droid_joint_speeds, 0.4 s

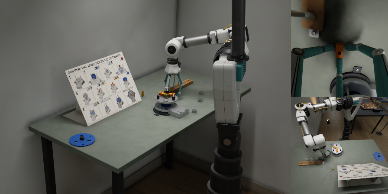R joints 64 90 -74 94 -91 75 45, 413 -536 21, 0 0 -100, -76 65 0, 30, tips 0 -22 201, 19 11 201, -18 10 199. Torso joints 305. Base. Camera -204 1749 1043, 29 -87 -40, -95 -32 1

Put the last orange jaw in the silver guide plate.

[0.00, 0.00, 0.00, 0.00, 0.00, 0.00, 0.00, 0.89, 0.000, 0.018, -0.003, -0.015, -0.009, -0.003, 0.000, 0.000, 0.000, 0.000, 0.000, 0.000, 0.000]
